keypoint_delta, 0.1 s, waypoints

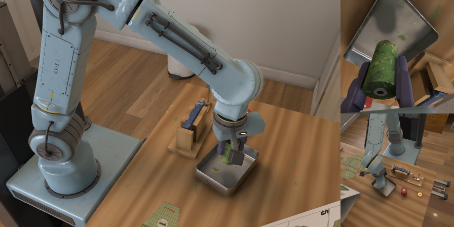R 117 519 450, -1 100 2, -97 -1 -23, 35. Camera 1419, -1 67 74, 100 1 0

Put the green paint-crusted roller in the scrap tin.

R500530500468500492532500508
